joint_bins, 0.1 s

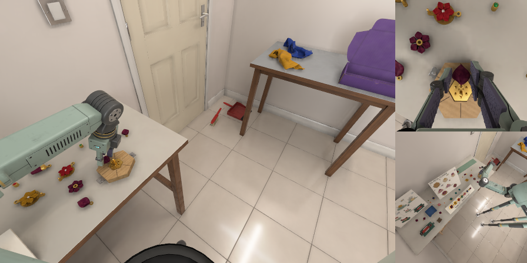R joints -63 100 92 114 102 92 -112, 719 127 59, 19 33 -93, 87 -49 1, 32. Torso joints 616. Base. Camera 231 -32 568, 66 -28 -70, -39 -92 0

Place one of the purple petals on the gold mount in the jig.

128 127 129 128 129 128 128 64 128 128 128 128
